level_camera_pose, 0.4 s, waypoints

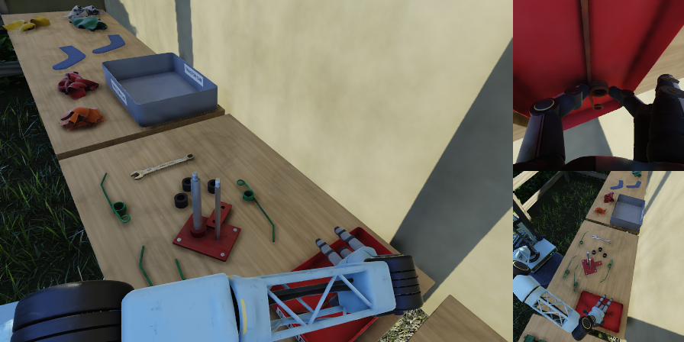R 311 678 431, 14 81 56, -56 -40 72, 33, tips 0 -28 175, 30 107 171, 0 27 178, -30 107 171. Base. Camera 716, 6 64 77, 100 -9 0
R578669358514581556444460572033t500500500i500500500m500500500r500500500 B500500500

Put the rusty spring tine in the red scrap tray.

R578670358514581556444460572036t500497500i500500501m500502499
